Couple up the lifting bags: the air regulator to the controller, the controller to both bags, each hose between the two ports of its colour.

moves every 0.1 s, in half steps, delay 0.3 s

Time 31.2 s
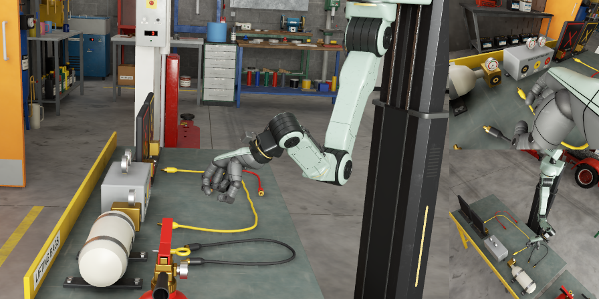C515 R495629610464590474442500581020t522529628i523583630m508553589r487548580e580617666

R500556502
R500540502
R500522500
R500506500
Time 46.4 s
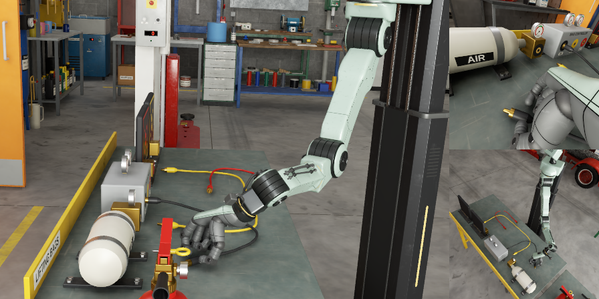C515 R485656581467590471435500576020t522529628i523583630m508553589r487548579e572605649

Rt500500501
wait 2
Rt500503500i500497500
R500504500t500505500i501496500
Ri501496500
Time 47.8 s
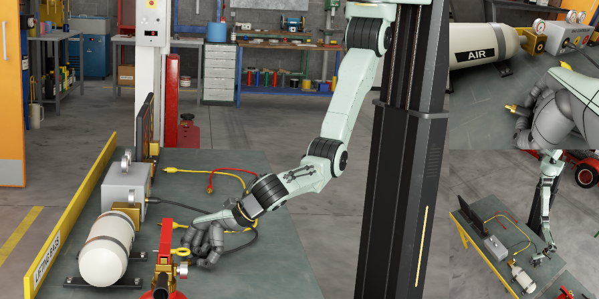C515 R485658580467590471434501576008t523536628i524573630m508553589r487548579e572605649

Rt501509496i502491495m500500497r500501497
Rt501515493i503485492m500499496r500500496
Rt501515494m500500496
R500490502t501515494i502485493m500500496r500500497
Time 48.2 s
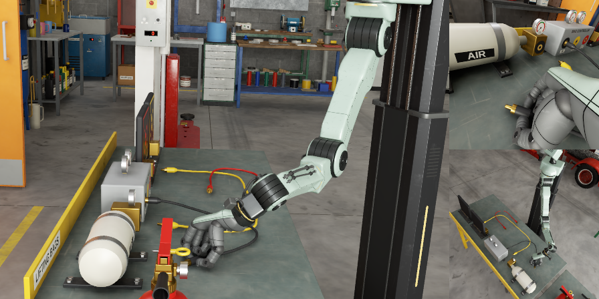C515 R485658580467590471435501576004t523538627i525571630m508553588r487549577e572605649

R499470504496504497500t502516493i503485492m500500496r500500497
R494448511489514492500t501512495i502488494m500500496r500500497
R487430524481524484500t501508497i501492496m500500496r500501497
R479426543474532478500t501507497m500500496r500501497
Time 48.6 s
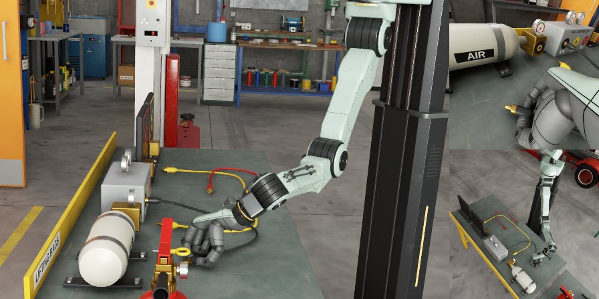C515 R485655581468590470435502576003t522539628i525570630m508552583r487549574e572606650

R469434561470536478500t502509496i502491495m500500496r500501497
R462450574468536479500t502512495i502489494m500501497r500501497
R460470584467536481500t502513494i502488493
R460494588464536485500t503515494i503486493m500501499r500502499
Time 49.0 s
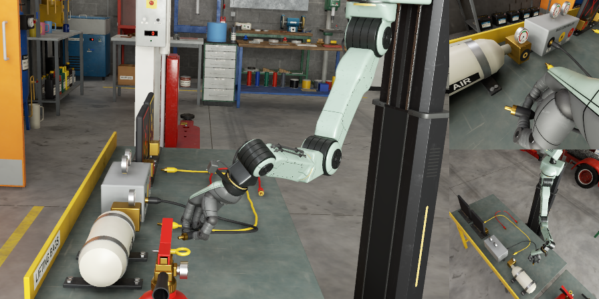C515 R481640589472588460456525586004t522538628i524570630m508553578r487550570e566604652

R460518586464536487500t503516493i503485492
R462530574467532491500
R466534556475528495500i502485491
R470530539480522496500
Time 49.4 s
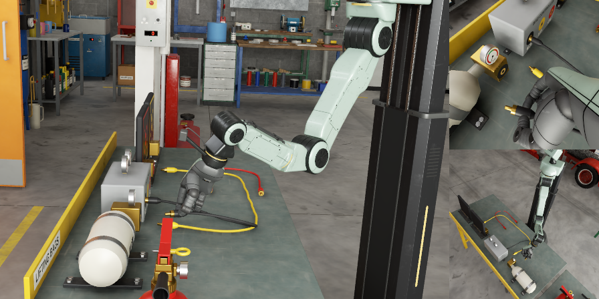C515 R471639609469577444487555583004t522539628i525570630m508554576r487552568e560608664

R471524523484516499500
R475518513488512500500
R480512508492508498500
R485508503496504499500t502514494i503486493r500500499
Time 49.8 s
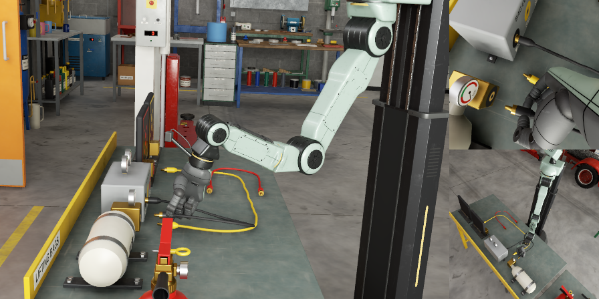C515 R465644616462569439500566575004t522539628i524570630m508554576r487552568e559610672

Rt502510496i502490495m500501499
Rt501506498i501494497
hold
hold
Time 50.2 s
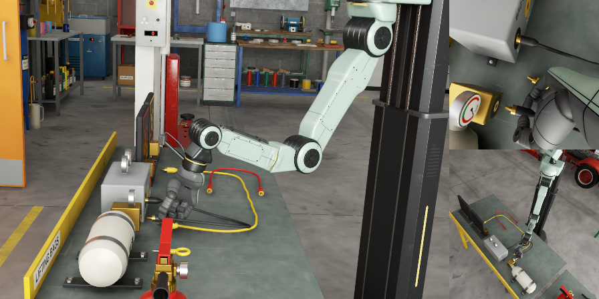C515 R461646617460567437503569572004t522539628i525570630m508554575r487552567e558610673

Rm500499501
R496498497498502498500
R491496494499504494500
R487496495499504494500
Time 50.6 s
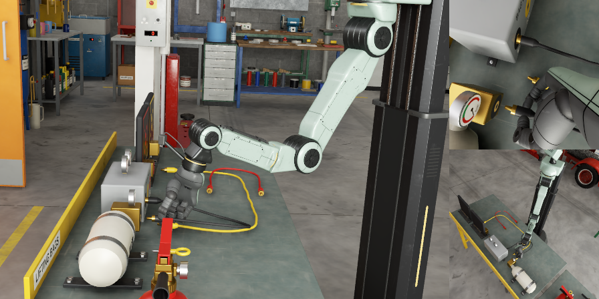C515 R461646617460567438503569572005t522538628i524571630m508555575r487552567e558610673

R488498498
R490500500
R490500500
R490500500
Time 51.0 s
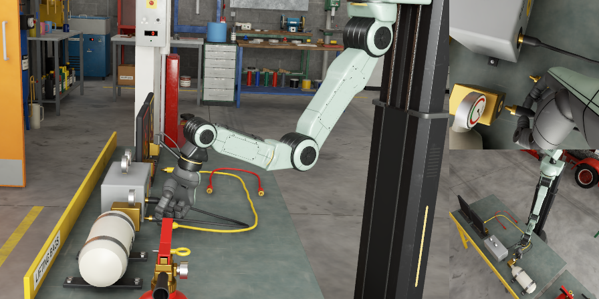C515 R459646616461568438507569572005t522538628i524571630m508554576r487552567e554607671

R490498500
R492500498
R496500499
Rt503509497i502491496
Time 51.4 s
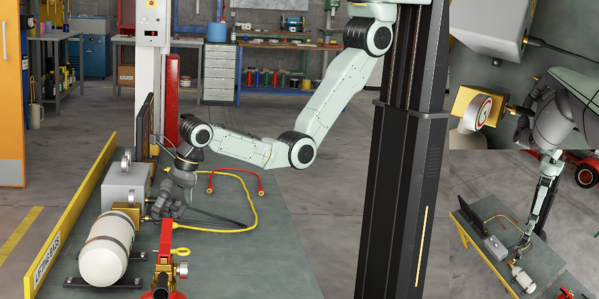C515 R457646616461568438507569572005t521538628i524571630m508554576r487552567e553606671

Rt503510496i502490495
Rt503512495i502488494
R494498499t504520490i504481488m500500501r500500501
R490498498t505530482i506473480
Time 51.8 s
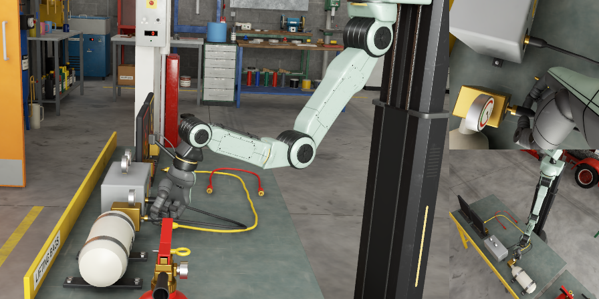C515 R457646616461568438507569572004t522539628i525571630m508554576r487552567e552606671

R487496495t506530482i507472480
R481494494t506531482i507471480
R479492494m500500499
R477490493
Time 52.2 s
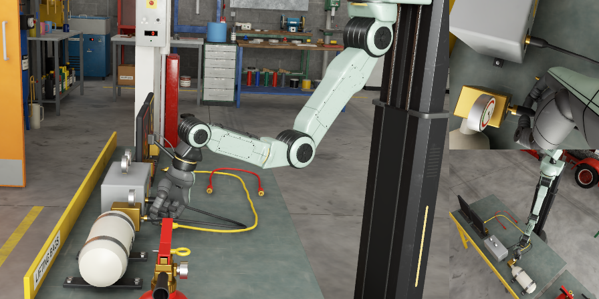C515 R456645615461568438507569572003t521540627i524570630m508554577r487552568e551605670

R473490490
R471490490
R475490491
R477490491
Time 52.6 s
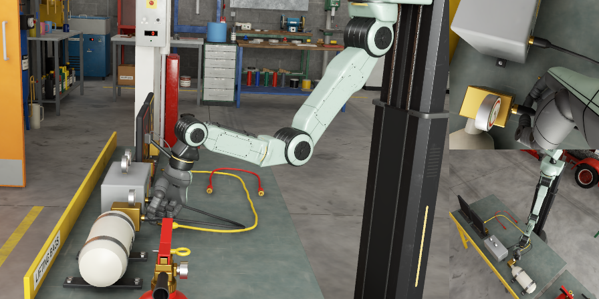C515 R453645615461569438508569572001t521543627i524573630m508554576r487552568e549603669

hold
hold
R488496498
R496500501
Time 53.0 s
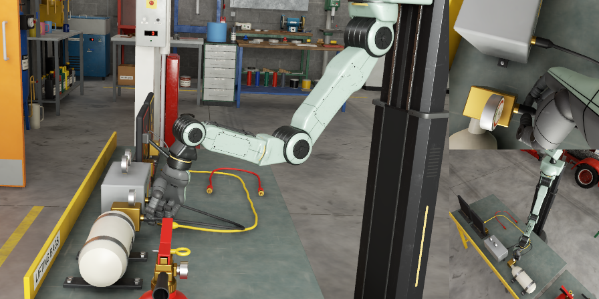C515 R453645614461569439509569572001t519544626i524574630m508554576r487552568e549603669

R501502504
R503504505
R503504505
hold
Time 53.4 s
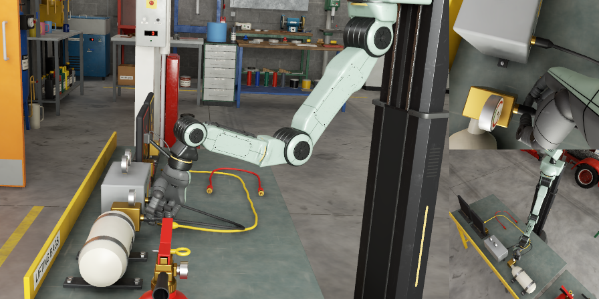C515 R453645615460568438507570571001t520543627i524573630m508554576r487552568e550604670

hold
R501504504t503515492i503482491
R499504504t500501500i500499500
Rt500501500i500501500
R502496502t501501500
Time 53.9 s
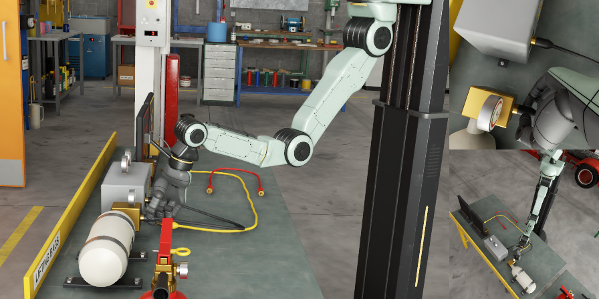C515 R453645615461568438507569572002t520542627i524572631m508554576r487552568e550604670

R511474508502500498500t501501499i500501499
R523448517506500499500t501500499
R531428529510498500500t500496499i499504499m500500501
R534426542514496501500t501491501i499507500m500499506r500498505
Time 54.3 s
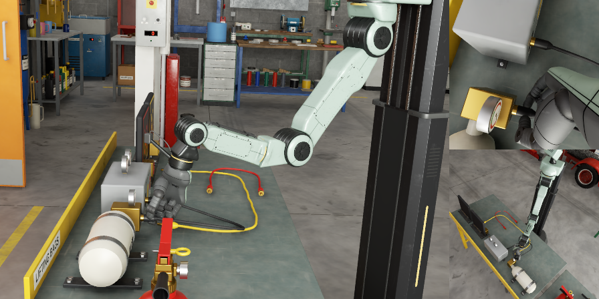C515 R454643616461569439507569572005t520541628i524575631m508554576r487552568e550605670

R527452569516498501500t501490502i499508500m500498509r500497508
R515480597516498501500m500498509r500497508
R508494610514498501500t501497501m499500507r500499506
R509498614514498501500r500500504
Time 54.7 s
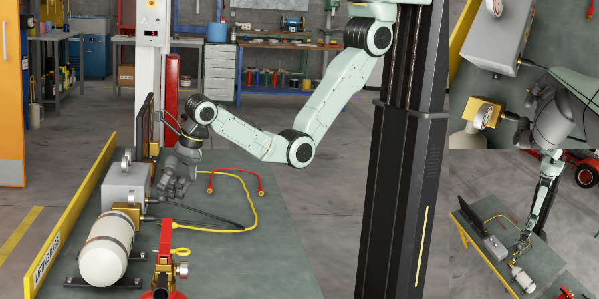C515 R461630627461574445505562579015t521533628i523582630m508552582r487550573e553607672

R510500612516498501500m500501503
R508500612516498501500t500499500
R508500612516498499500
R509500614516498501500
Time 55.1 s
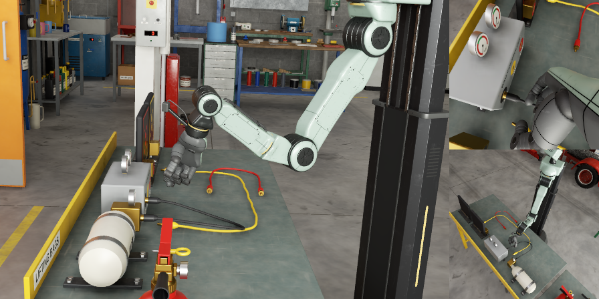C515 R463629651461579452503553585019t522530629i523584630m508552589r487549579e556612681

R508500612518498502500
R508500612518498502500
R508500612516498501500
R508500610516500503500
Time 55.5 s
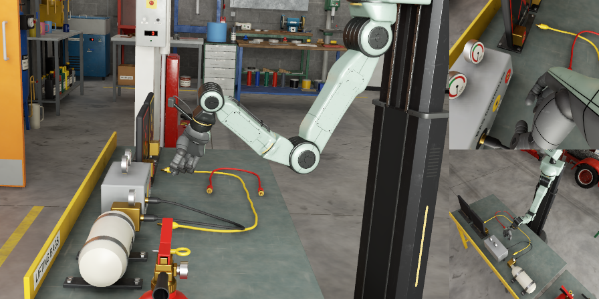C515 R464629676462584461501543590020t522529629i523584630m508553590r487549579e560615690

R510502610516500503500
R508504612516498503500
R508510612516498501500
R506514609518498504500
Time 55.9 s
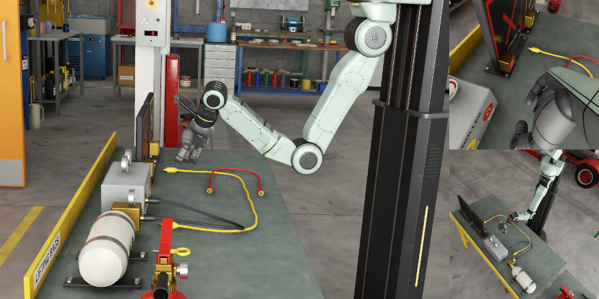C515 R466629701461587470499532595020t522529629i523584630m508553590r487549579e565618697

R505520607518498504500
R505526607516500503500
R503532607516500503500
R503536605518498504500
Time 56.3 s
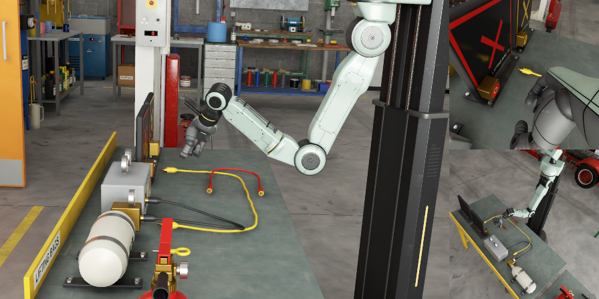C515 R467633726460589479496521598020t522529629i523584630m508553590r487549579e570620704

R502538602518498504500
R503538596516500503500
R502534582513500505500
R501526566511500504500
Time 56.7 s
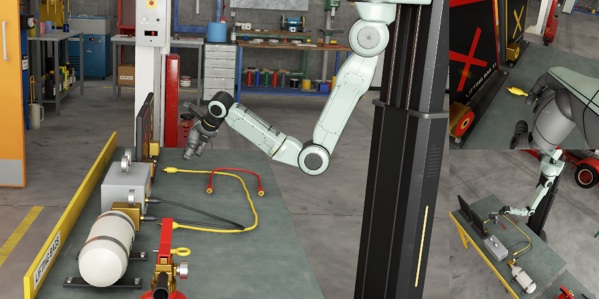C515 R468640750458590489494509599020t522529629i523584630m508553590r487549579e575622709

R500520549507500504500
R499516536506500501500
R500508520
hold
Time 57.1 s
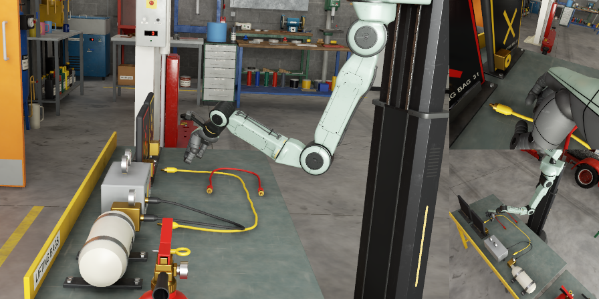C515 R468646766456590496493502600020t522529629i523584630m508553590r487549579e577622712

hold
hold
hold
R484504499
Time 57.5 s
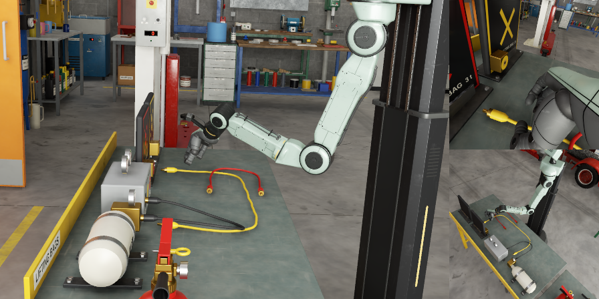C515 R468647769456590497494500600020t522529629i523584630m508553590r487549579e577622712

R468510498500498500500
R458516497
R456522497500498500500
R464524499
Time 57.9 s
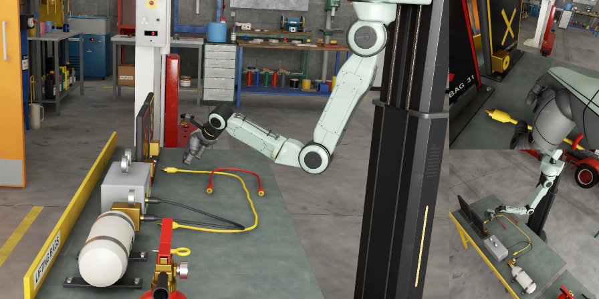C515 R465648768456590497493500600020t522529629i523584630m508553590r487549579e574621713

R474526499
R484526499
R492524498
R496518499
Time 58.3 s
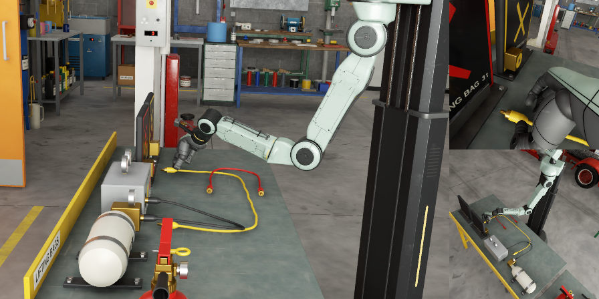C515 R457654768457590496492500600020t522529629i523584630m508553590r487549579e568619714

R498512500
R500506500
hold
hold
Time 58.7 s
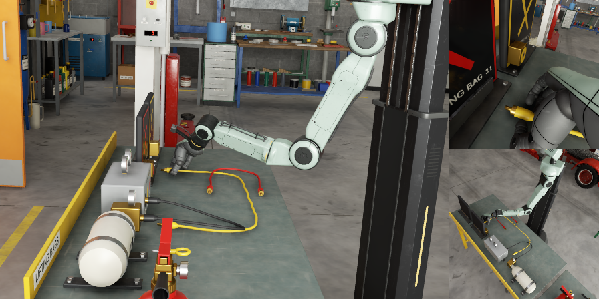C515 R455658768456590496492500600020t522529629i523584630m508553590r487549579e568619714

Rt500503500i500497500
Rt500505500i500495500
hold
Ri501496500
Ri500496500
Rt499501500i500496500
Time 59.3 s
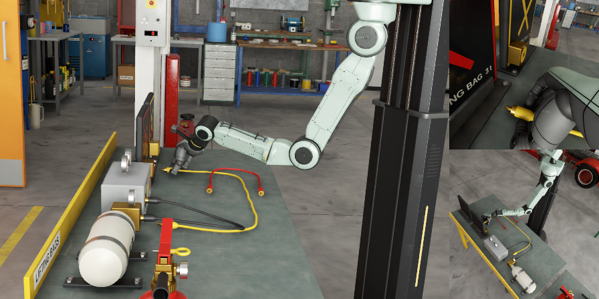C515 R455658768456590496492500600014t523533628i523579630m508553590r487549579e568619714

Rt499503500i500496500
Rt499504500i500496500
Ri500496500
Rt499498500i500495500
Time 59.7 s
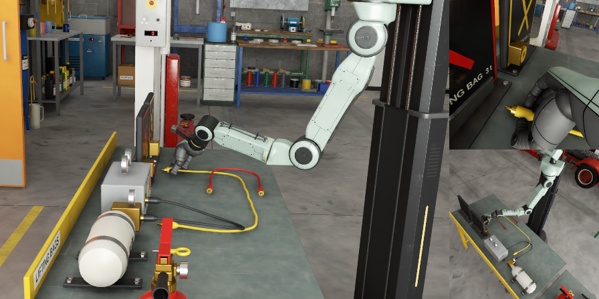C515 R455658768456590496492500600011t523534628i524575630m508553590r487549579e568619714

Rt500499500i500499500
Rt500506498i501495497m500500498r500500499
Rt501514495i502490494m500499496r500500496
Rt502517493i503486492
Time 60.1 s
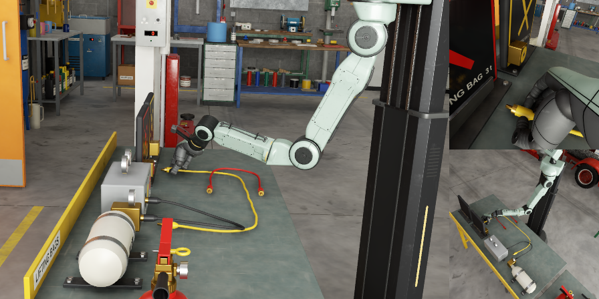C515 R455658768456590496492500600007t523535628i524571631m508553590r487549579e568619714

R504490501m500500496r500500496
R511468506t501516493i503485492m500500496r500500497
R521446525498500502500t501512496i502488495m500500496r500500497
R535434550494500499500t501507498i500492497m500500496r500501497
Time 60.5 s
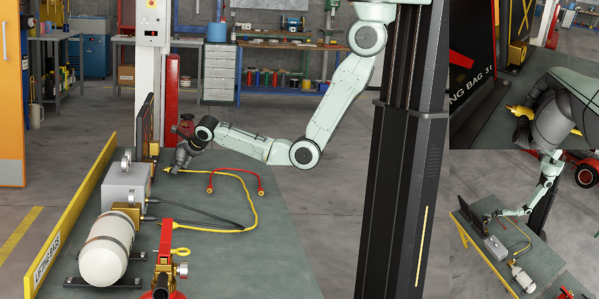C515 R455658768457590496492500600003t523539627i525570629m508552586r487549576e568619714

R544438576492500498500t502508497m500500496r500501497
R546450593492500498500t502510496i500490495m500500496r500501497
R547462601494502499500t502512494i502488493m500501497r500501497
R546468603494502499500t502514494i503487493m500501498
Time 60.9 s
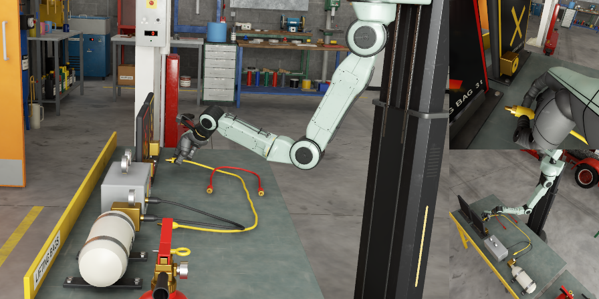C515 R461646775456590494492503600004t522539628i525570631m508552580r487549571e569619718

R546470603494502499500t502515493i503485492m500502498r500501498
R546472603492502498500t502516492i502484491
R544472605492502498500t501512495i500488493r500501499
R546472605495502497500t501508497i499492496m500500499
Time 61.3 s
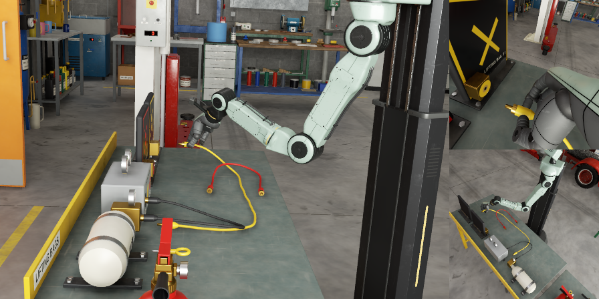C515 R471638798457590489493508599004t523539628i526570630m508553577r487551568e568616729

R546468603495502497500
R545464601494502499500t501508497i501493496
R545458599494500499500t501510496i501491495m500500501
R546450597494500499500t501507497i501493496
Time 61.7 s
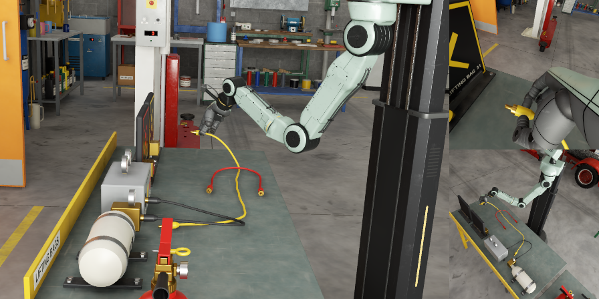C515 R481632821458589485495514599005t523538628i525570631m508554575r487552567e566609744

R544442595494502499500t501509496i501491495
R543438590494502499500t501511495i502490494
R542432586494502499500t501512495i502488494
R542428582494502499500t501514494i503487493
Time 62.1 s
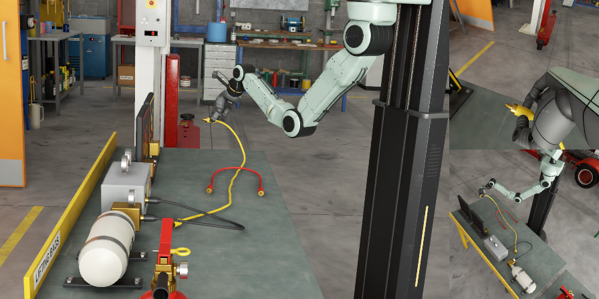C515 R491622842458589480495520598005t524538628i525570630m508554576r487552567e566598761

R540426582494502499500t501516493i503486492
R540426582494502499500t501515493
R539428577494502499500i501485492
R536432573496502499500t502516492i501484491
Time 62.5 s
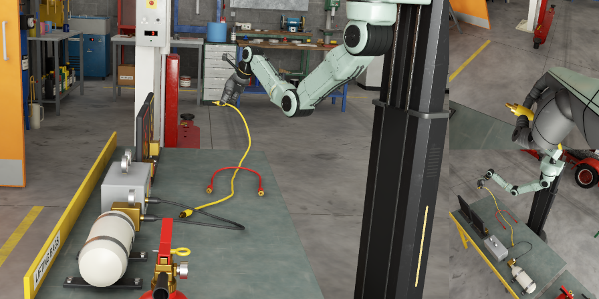C515 R501607861459588476496525597004t524539628i526570630m508554576r487552567e566582777

R527444557496500499500
R498476508494502499500
R468512459494502499500
R447542428494502499500
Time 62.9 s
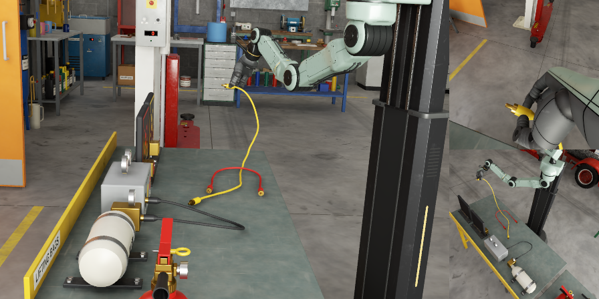C515 R509590879459586471497530595004t523539628i526570630m508554576r487552567e569561791

R443554417494502499500t502511495i499488494m500500499
R446560414494500499500t503512495i500487493
R450560414494500499500t503514494i502486492
R450560414492500498500t503516492i503485491
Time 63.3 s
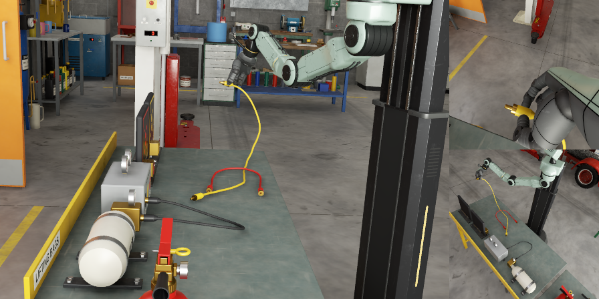C515 R501596869459585468499535594004t523539628i527570630m508554576r487552567e564570784

R446558414492500500500m500500501
R446558415492500500500t502514494i501486493
R448560416492502498500t502509496i502491495m500500499
R448558416492502498500t502506498i501494497m500500499
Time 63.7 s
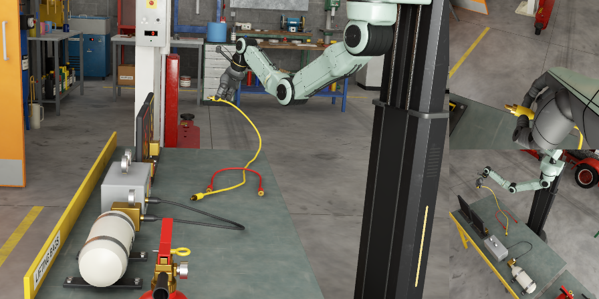C515 R490609850459584465500539592004t523539628i524570630m508554575r487552567e560584772

R448558414492500500500
R448558414492500500500m500500501
R448560416492500498500
R447558418492500498500
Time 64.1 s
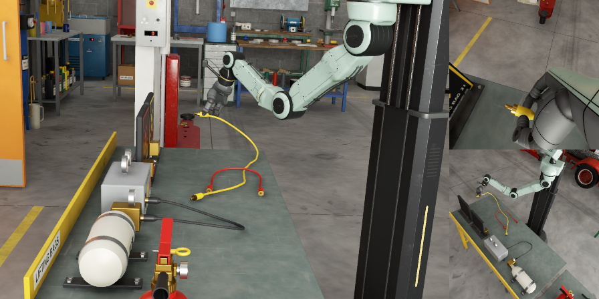C515 R478622830459582460501544590005t523539628i524571631m508554575r487552567e556593760

R447556420492502500500
R451552431494502501500t502508497i502492496
R454544446494500501500t501507497i501493496
R461532461t502508497i502491496
